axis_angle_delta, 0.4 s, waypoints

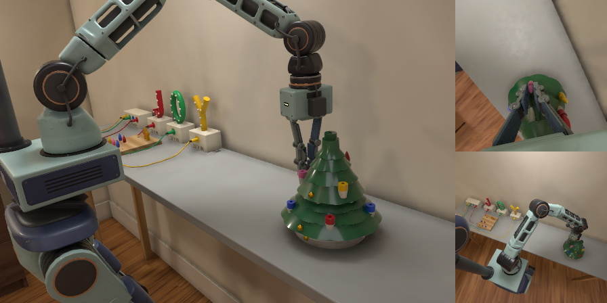R 411 -383 116, 0 -1 -100, 96 -28 0, 12. Base. Camera -198 -901 438, 57 76 -32, 78 -62 -8

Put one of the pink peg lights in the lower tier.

position: 0.0 0.0 -1.0; gripper: 0.9
base: 0.0 0.0 0.0
